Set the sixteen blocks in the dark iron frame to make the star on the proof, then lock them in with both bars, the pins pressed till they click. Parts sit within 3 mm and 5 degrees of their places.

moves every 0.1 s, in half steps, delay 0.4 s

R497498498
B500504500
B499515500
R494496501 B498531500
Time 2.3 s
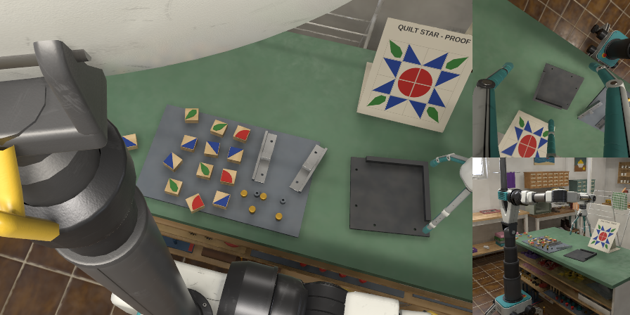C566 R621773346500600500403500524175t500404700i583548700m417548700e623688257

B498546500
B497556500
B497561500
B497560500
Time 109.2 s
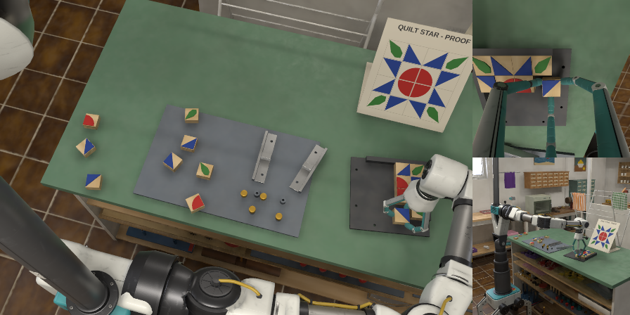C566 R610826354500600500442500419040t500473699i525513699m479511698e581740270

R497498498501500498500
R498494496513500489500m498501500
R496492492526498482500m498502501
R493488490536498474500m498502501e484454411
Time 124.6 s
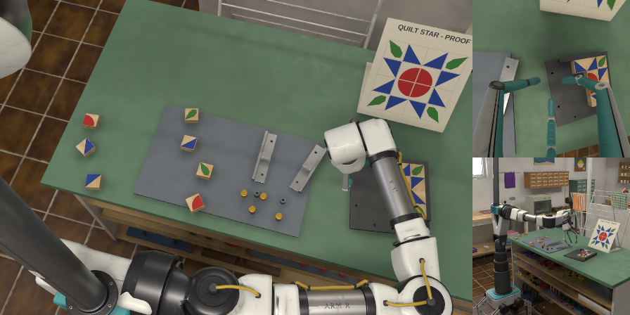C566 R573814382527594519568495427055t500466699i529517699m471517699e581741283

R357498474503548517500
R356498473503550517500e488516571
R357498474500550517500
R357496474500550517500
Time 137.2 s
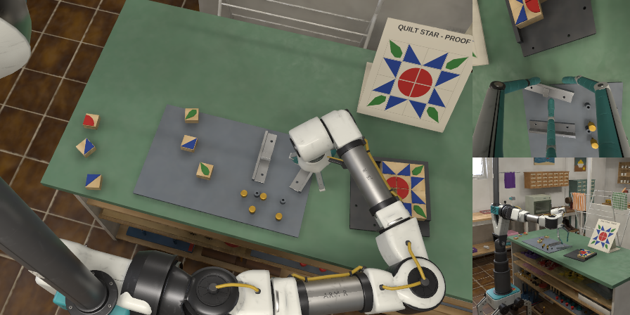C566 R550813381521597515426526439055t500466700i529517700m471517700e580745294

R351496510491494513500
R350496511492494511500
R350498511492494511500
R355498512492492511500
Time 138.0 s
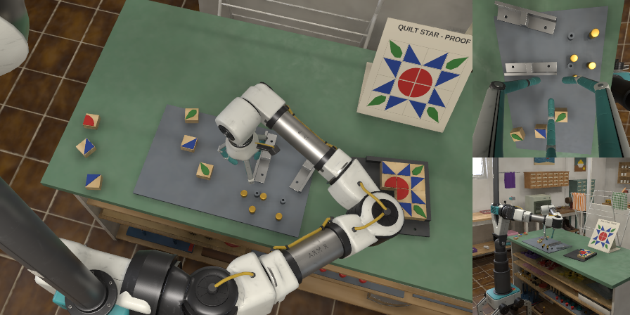C566 R501813384509599506428511432055t500466700i529517700m471517700e567753330

R459514502497498508500
R480510500
hold
hold
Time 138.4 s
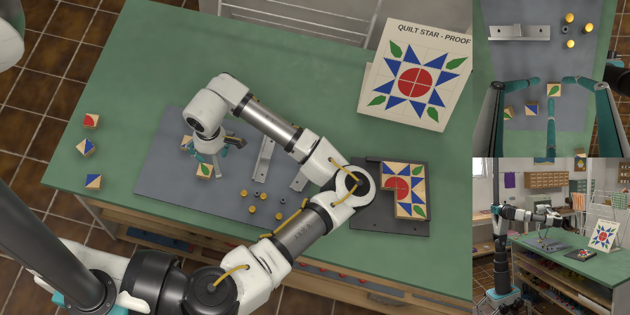C566 R480814386503600502430503429055t500466700i529517700m471517700e555756345

hold
hold
hold
hold
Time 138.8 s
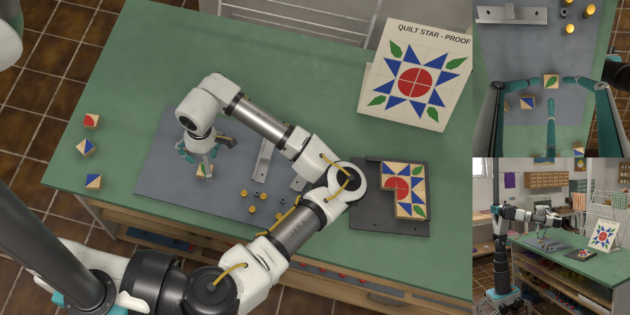C566 R475816386500600500431500428055t500466700i529517700m471517700e553758347

R497500498
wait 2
R498518499500498497500
R500536497
R500554497
R500556500t500503500i497498500m503499500
R498546499t500509500i492496500m508496500
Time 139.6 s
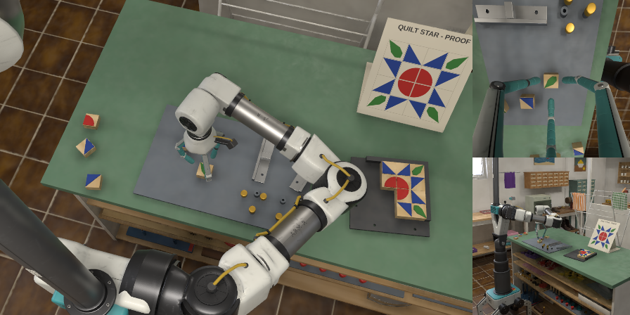C566 R475816386499600500431500428055t500466700i529517700m471517700e553758347

R498534499t500502499i498499499m502499499
Rt500506499i492496498m508495498
Rt500510497i488492496m511493496
Rt500512497i487491496m513492496
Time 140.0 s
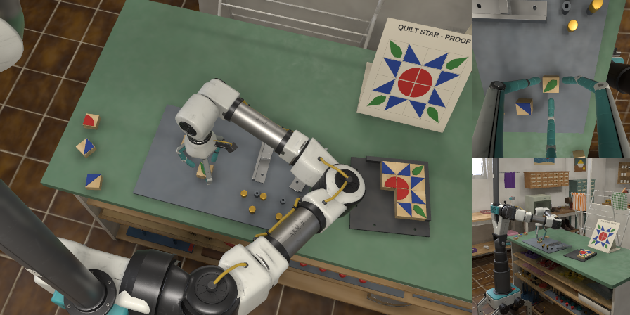C566 R475823386501600500431500428053t500467700i529516700m471516700e553761346

R498500499i488490497m512493497
Rt500510498
Rm511494497
R498488499t500508498i490491497m509495497
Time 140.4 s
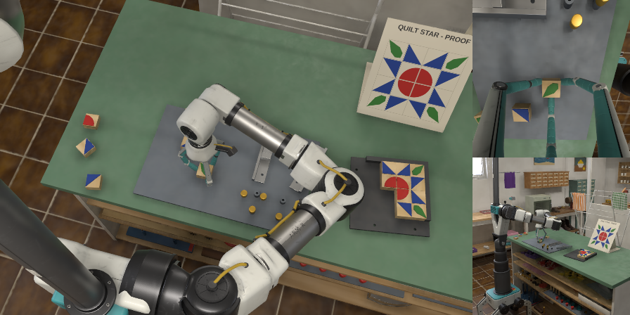C566 R475828386501600500431500427042t500472699i524515699m477513699e553763345

R498468499i491491497m508495498
R510444500t500507498i492492497m507496498
R530422500500498500500t500507499i492492498m506496499
R564424497500496500500
R600442496t500506499i492493498m505497499
R625468495500496500500
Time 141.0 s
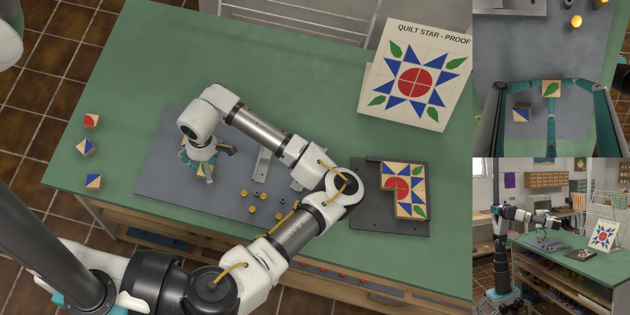C566 R475827386501600500431500428040t500473699i524514699m479513698e553763345

R640484496500496500500i492493498
R644494497500494500500
R646496498i493493498
R644498497498494499500
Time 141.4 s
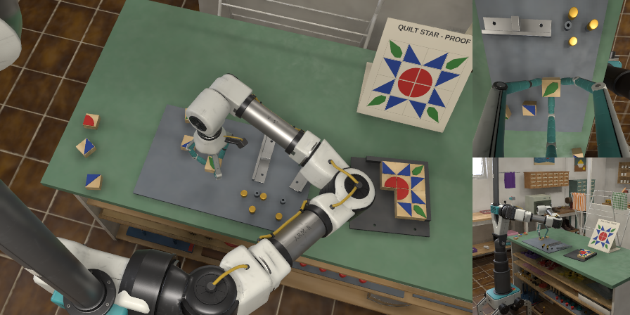C566 R481817386500600500432500427041t500472699i524514699m479512699e558757341

R645498495m504497499
R644496497501496498500
R647496496501496498500
R644496497501494498500
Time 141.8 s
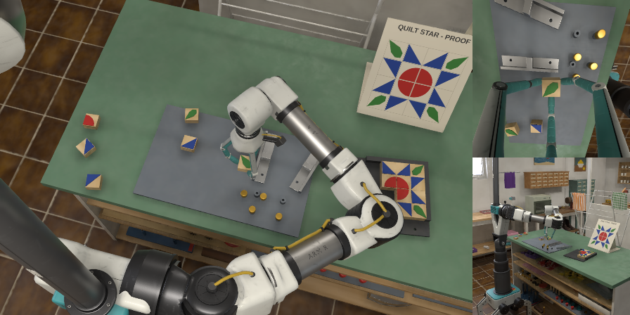C566 R507814386500600500434500425041t500472699i524514699m479513699e570753325

R645498495
R644498497501494498500e517478440
R644498497
R644496497501494498500
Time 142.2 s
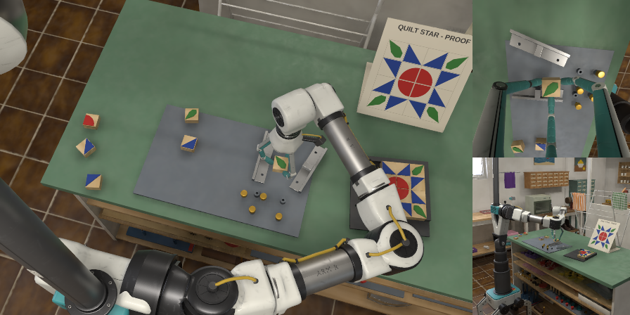C566 R531814386500600500436500423041t500472699i524514699m479512699e576750310

R645496495
R644496497501496498500
R640496496501496498500
R622502496501496498500
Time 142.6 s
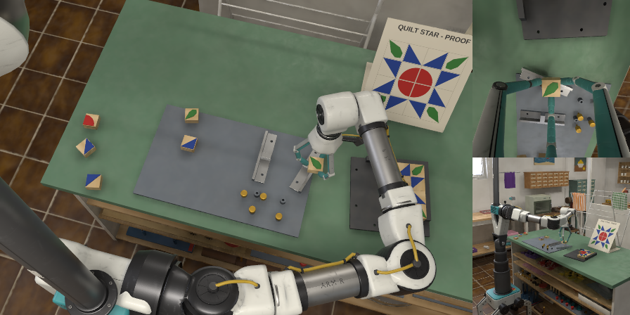C566 R555814386500600500439500421041t500472699i524514699m479512699e579747301

R598510495501496498500
R567516497500496497500
R536516499
R513512499
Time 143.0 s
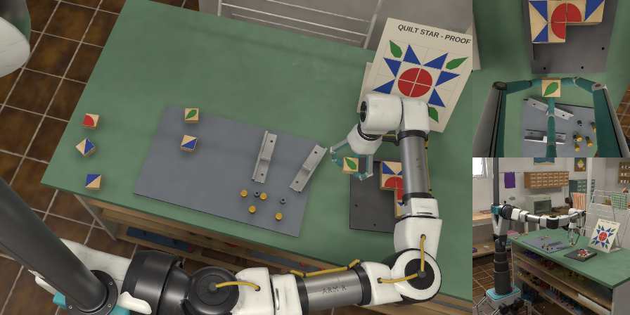C566 R578814386499600500441500420041t500472699i524514699m479512699e580746297

Ri493492498m503496499
hold
hold
hold
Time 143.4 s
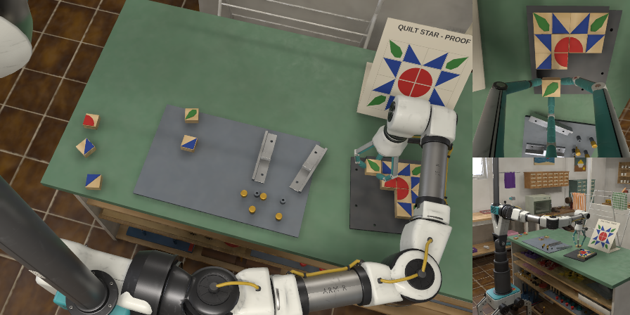C566 R591816386500600500442500418041t500472699i525514699m479512699e580746297

hold
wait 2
R496496499
hold
R496494499502500501500
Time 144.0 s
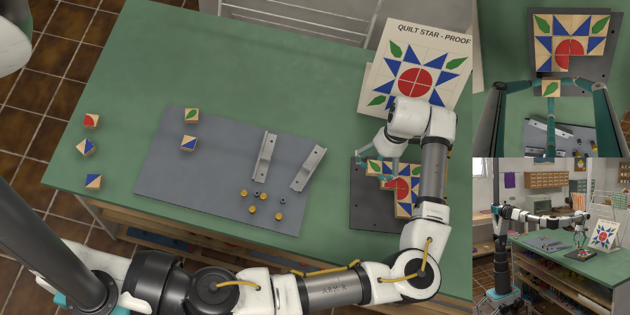C566 R592818386500600500442500418041t500472699i524513699m478512699e580746297

hold
R498496499
hold
R500506497t500511498i489490496m508495497
R501522496i488489496m509494497
R502536494
R501544496t500511497
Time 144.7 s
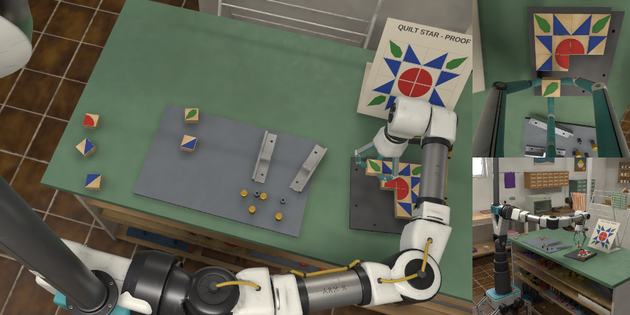C566 R592817386500600500442500418041t500472699i524513699m478512699e580746297

R500540497
R497530498
R498518499t500505499i494494498m504497499
Rt500500501i500499500m500499500
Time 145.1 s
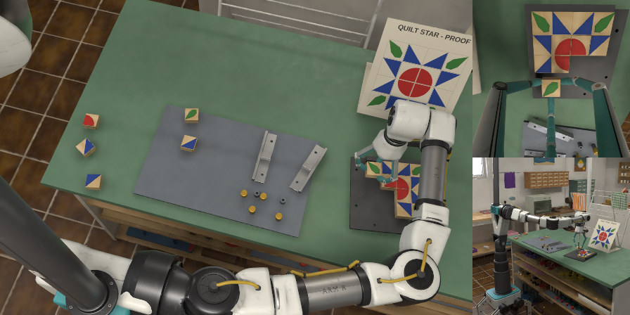C566 R593821385500600500442500418040t500472699i524513699m479512698e580747297

Rt500499500i501500500m499500500
Rt500499500i501501500m498501500
Rt500498500i502501500
Rt500499500
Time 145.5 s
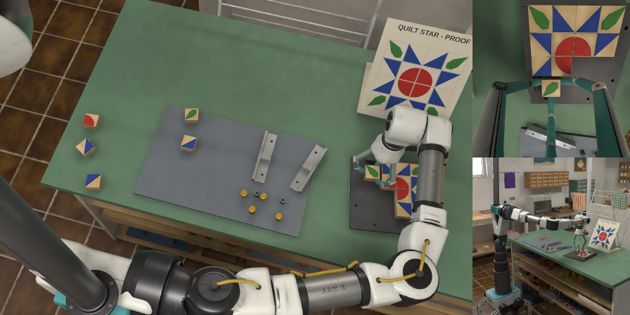C566 R593827385500600500442500418041t500471699i525513699m479512698e580749297

R495496496506500495500m499501500
R494494495518500486500m497502500
R492490491532500477500i500501500m497502501
R491488488539500471500m497502501
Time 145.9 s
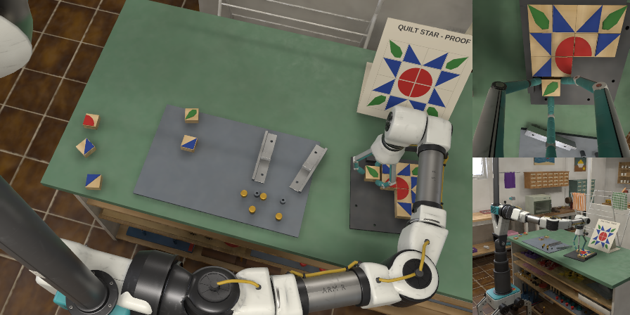C566 R593827385500600500442500418045t500469699i526515700m477512699e580749297

R489488487541504471500t500505500i495498500m503499501
R490492490539508471500
R492494497532518477500t500501500i498499500m502499500
R496494509522528484500t500505499i493496498m508496498
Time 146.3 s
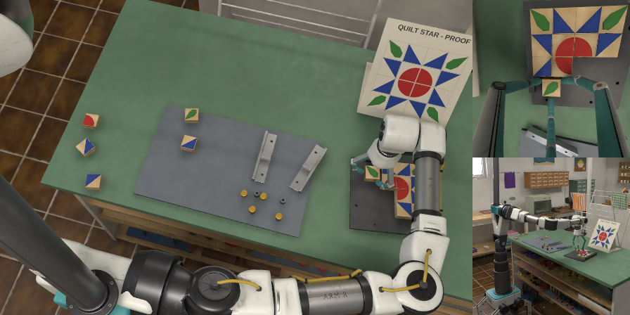C566 R593827386506600508443510419048t500469699i527515700m475514699e580747291

R501496518512528491500t500501500i499500500m501500500
R505498524505520496500
R507498520m497501501
R505498514
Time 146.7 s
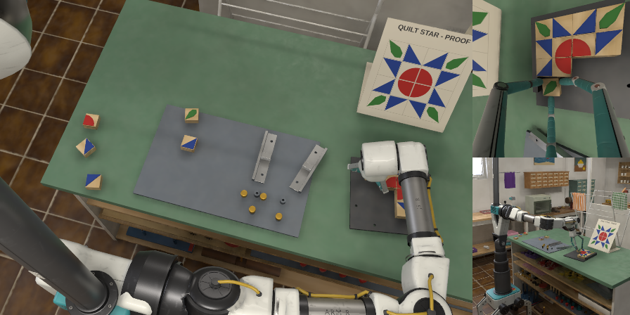C566 R593825386524592529442538428041t500473699i523513699m477513700e581743277

hold
hold
Ri500499500
Ri499498500m501499499
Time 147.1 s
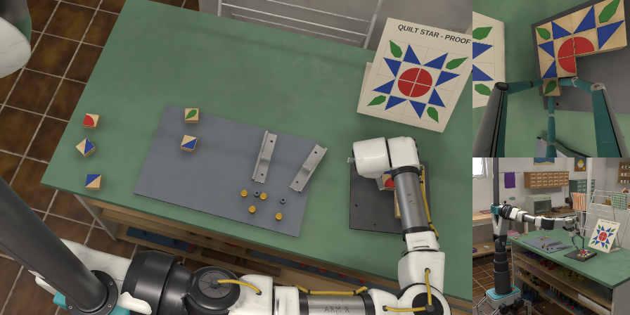C566 R595825389530591530436542436039t500474699i522513699m477514700e581744279

Rm501498499
Ri499497500
R497496498t500496500i502499499m498500499
R490492493
R482482487i502499499m498501500
R477456488t500495500i505503500m495503501
R469434495497498500500
R442432505493494502500
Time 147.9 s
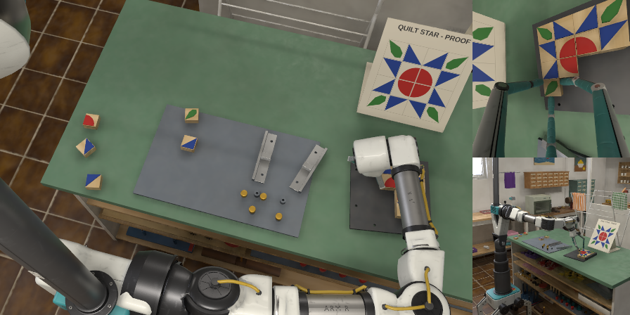C566 R595825390530591530436542436042t500473699i524514700m476514699e581745280

R408446514489490504500m499501500e500500540
R379468520486486505500
R363482524486486505500
R359492523486484505500
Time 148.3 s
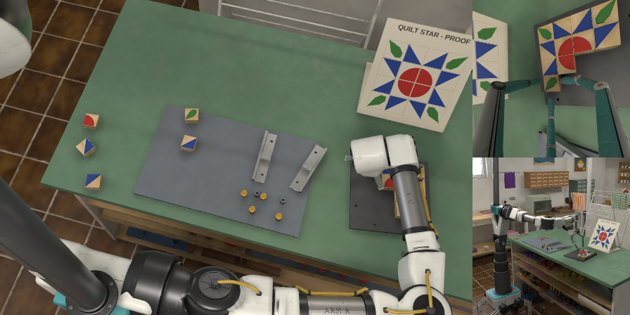C566 R593822388530591530436542436051t500468699i528515699m472515699e581743279

R359496523486486505500
R359496523486484505500
R359496523488484506500
R359496523488484506500e477516595
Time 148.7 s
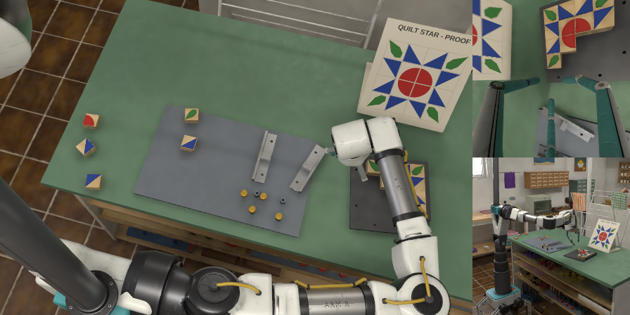C566 R579814390526593526439537430055t500466699i530517699m471517700e581744286

R359496523488486506500
R359496523488486506500
R359496523487484508500
R360496521487484508500
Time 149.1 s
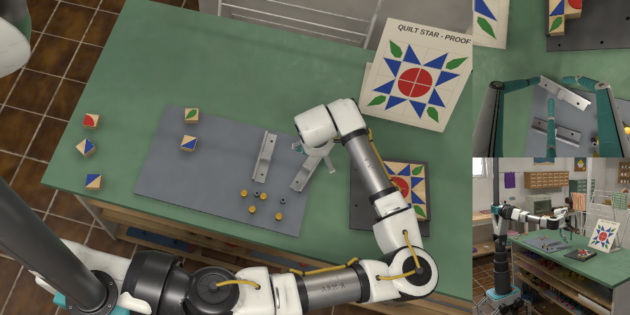C566 R556814394522595522444530423055t500466699i530517699m471517700e579748301

R359496523488484509500
R359498523490484507500
R359498523490484507500
R359498523490484507500
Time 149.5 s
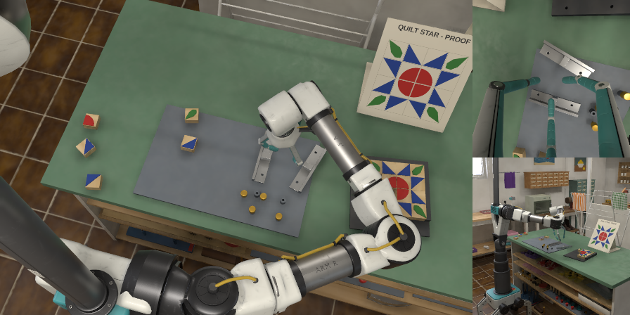C566 R533814397517597517450523417055t500466699i530517699m471517700e574751317

R359496523490484507500
R359496523491484508500
R360496521491484508500e420504582
R364498519491484508500e424484576
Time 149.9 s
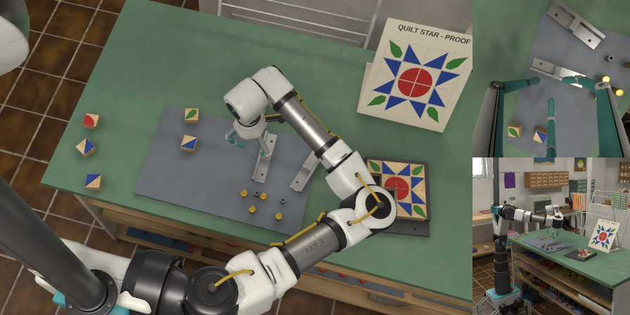C566 R507814401511599511458515410055t500466699i530517699m471517700e564754334

R373498521491484508500e427480568
R393504518491486508500e435488554
R416510513493488510500
R447514508495492506500
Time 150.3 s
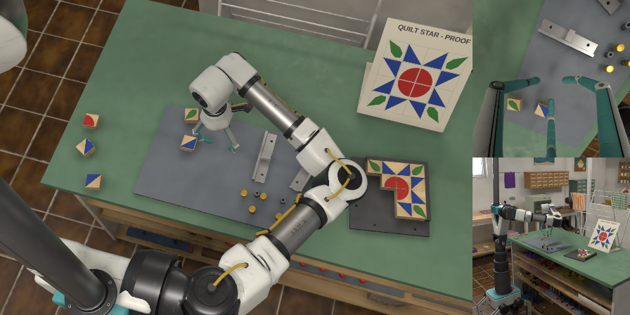C566 R484814405506600506466508406055t500466699i530517699m471517700e551757350

R473514503
hold
hold
hold
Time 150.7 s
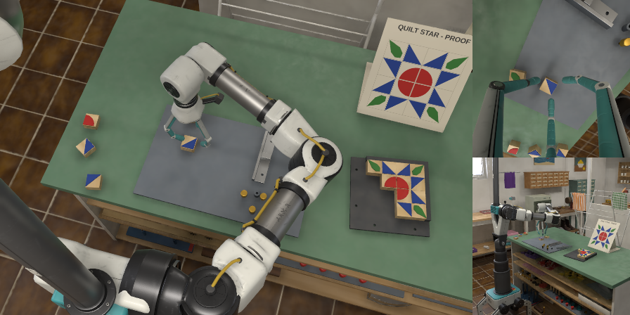C566 R466814407502600501473501404055t500466699i530517699m471517700e539754360

hold
hold
hold
R498500499
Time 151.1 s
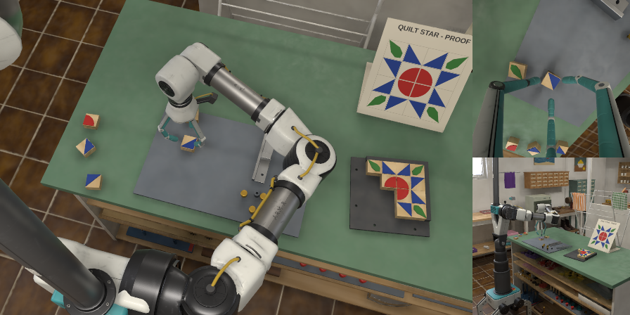C566 R462816408500600500475500403055t500466699i530517699m471517700e537755361

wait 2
R498516499
R500534500
R500552500
R497556500t500503500i498499500m503499500
R497546500t500508500i493497500m507496500
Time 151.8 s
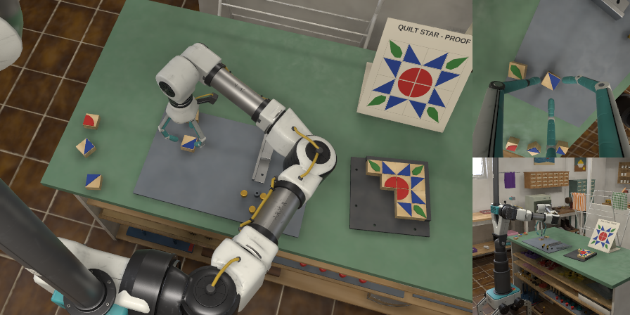C566 R462816408500600500475500403055t500466699i530517699m471517700e537755361

R497532498t500512500i490495500m510494500
R497518498t500501500i499500500m502499500
Rt500502499i495497499m506497498
Rt500506498i489495497m511495496
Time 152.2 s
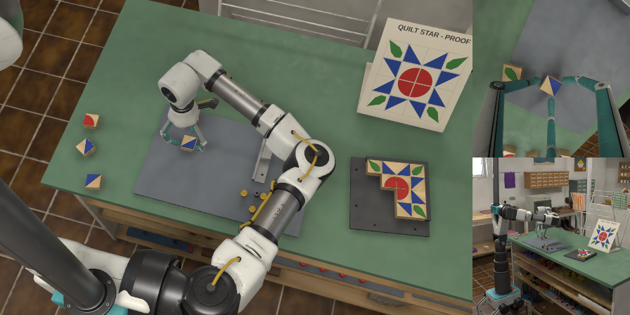C566 R463824408500600500475500403052t500468699i529516699m472516700e537759360

Rt500509497i486493496m514493496
hold
R498498499
R498488499t500504499i489495497m511495497
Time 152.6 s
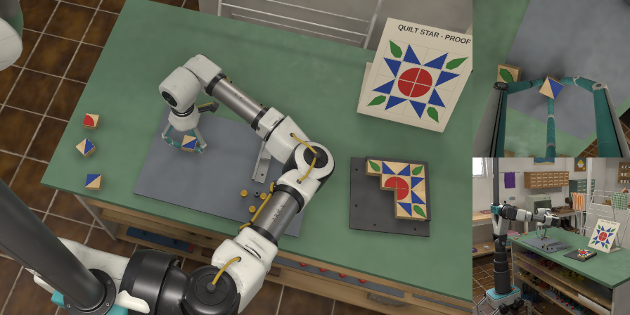C566 R463828408500600500475500403042t500474699i526513699m476513699e537761360

R498468499i490496497m510496497
R508444496500494500500t500503500i490497498
R524422491500484500500t500502500i491497498m509497498
R555424483500474500500
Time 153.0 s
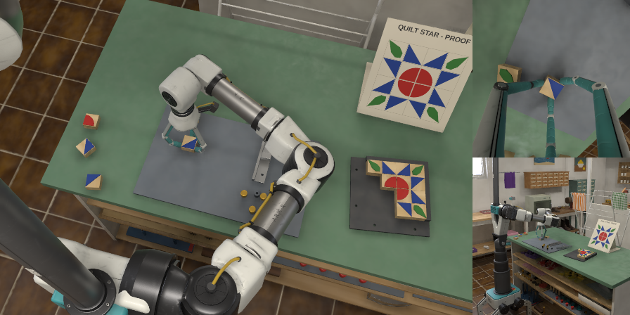C566 R463828408500600500475500403039t500476698i525513699m477512699e537761360

R588440475500464500500i491498498
R613464469500456500500m509498498
R628482465498452499500i492498498
R632492466498450499500
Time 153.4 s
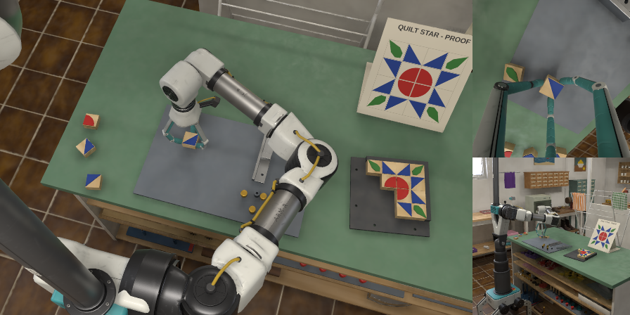C566 R465819407500600500480500402040t500475698i525513699m476512699e538758360

R633496464498450499500
R632498463500450500500
R632498463500452500500
R630496464501452498500
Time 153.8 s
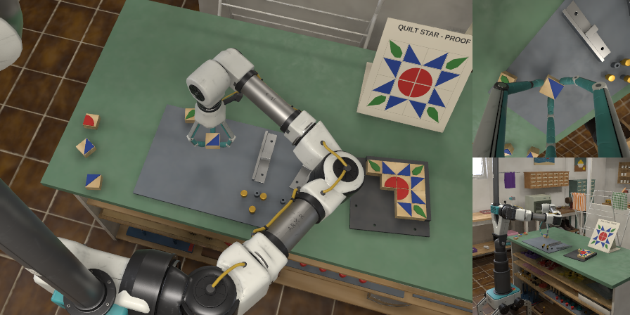C566 R483814403500600500503500400040t500476698i525513699m476512699e551753351

R632496463500452497500
R632496463500450497500
R632498463498450499500
R632498463498450499500i491498498
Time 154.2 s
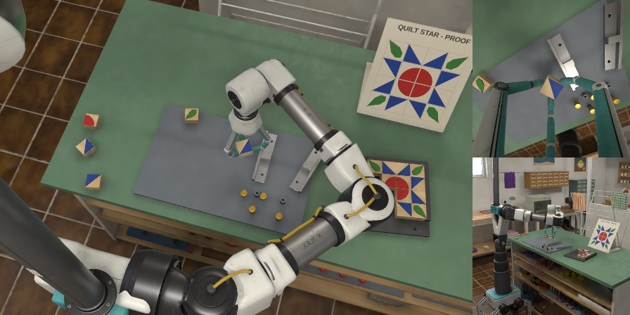C566 R505814398499600500531500405040t500476698i525513699m476512699e564751335

R633498464500450500500
R633496464500450500500
R633496464501450498500
R632496463501452498500m509498498
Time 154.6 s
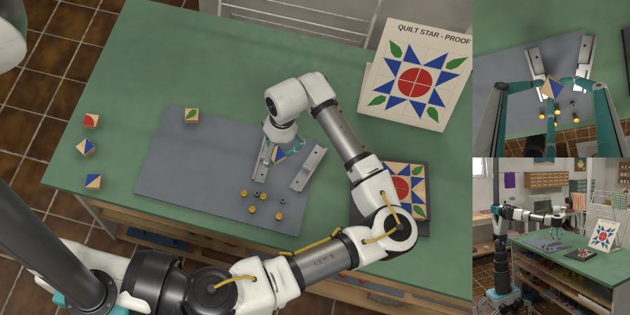C566 R524813393500600500553500415040t500476698i525513699m476512699e573748319

R632496463501452498500
R632496463498450499500i491499498
R632496463498450499500
R630496464498450499500
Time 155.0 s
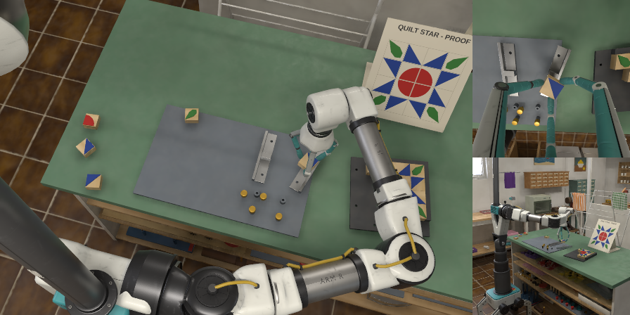C566 R549813387500600500576500435040t500476698i525513699m476512699e578746305

R627496466501450498500t500501500
R610500469501452498500
R589510474501454498500i491498498
R560516482501464498500t500502499
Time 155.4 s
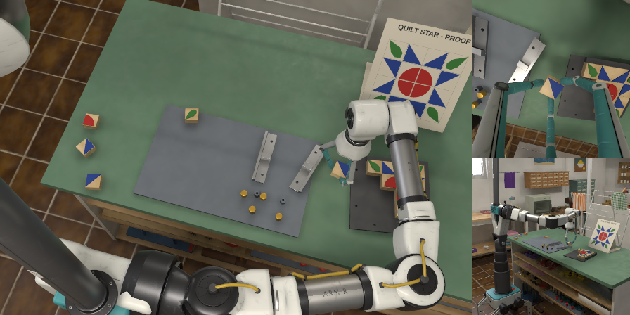C566 R571813381500600499591500459040t500476698i525514699m476513699e580744294

R533518489
R514512495m509499498
R501506498500496497500
hold
